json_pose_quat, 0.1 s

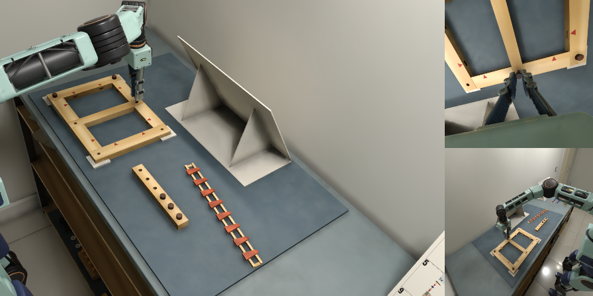R 601 234 68, 0 0 -100, 1 100 0, 15. Base. Camera 11 -841 974, 50 54 -68, 79 -61 10
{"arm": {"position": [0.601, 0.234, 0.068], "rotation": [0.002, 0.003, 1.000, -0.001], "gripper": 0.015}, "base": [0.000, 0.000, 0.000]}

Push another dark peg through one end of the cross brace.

{"arm": {"position": [0.601, 0.234, 0.063], "rotation": [0.003, 0.004, 1.000, -0.001], "gripper": 0.010}}
